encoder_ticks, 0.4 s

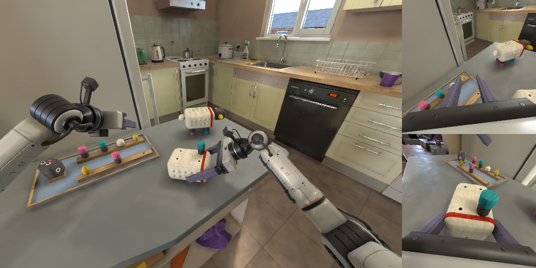R joints 39 24 -23 85 -104 74 -47, 585 -74 28, 28 77 -57, 94 -34 0, 102. L joints 64 32 -46 95 -143 71 32, 699 156 178, 81 -19 -55, -23 -97 0, 44. Torso joints 372. Base. Camera 158 -17 453, 83 -16 -54, -19 -98 0
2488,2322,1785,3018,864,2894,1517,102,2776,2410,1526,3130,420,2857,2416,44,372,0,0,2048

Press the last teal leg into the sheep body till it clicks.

2489,2322,1785,3018,863,2894,1517,93,2729,2465,1546,3039,421,2747,2370,44,372,0,0,2048
